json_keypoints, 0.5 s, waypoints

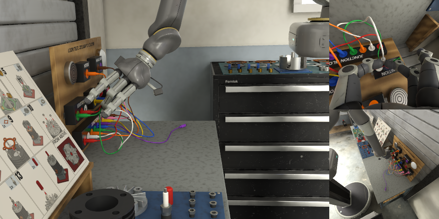R 686 143 154, 57 40 -72, -20 92 35, 2, tips 0 -15 159, 30 95 176, 0 11 161, -30 95 176. Base. Camera 275 1131 411, 22 -94 -24, -97 -22 -3
{"arm": {"points": [617.6, 95.5, 239.9, 688.7, 133.1, 150.1, 684.3, 153.4, 157.9], "thumb": [0.0, -15.0, 159.5], "index": [30.3, 95.4, 176.3], "middle": [0.0, 10.6, 160.8], "ring": [-30.3, 95.2, 176.1]}, "base": [0.0, 0.0, 0.000]}

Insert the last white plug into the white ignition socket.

{"arm": {"points": [643.4, 96.4, 241.1, 718.2, 128.9, 152.5, 716.0, 147.5, 159.7], "thumb": [0.0, 9.1, 140.8], "index": [30.3, 95.3, 176.4], "middle": [0.0, -25.5, 130.6], "ring": [-30.3, 95.3, 176.2]}, "base": [-0.1, 0.0, 0.000]}
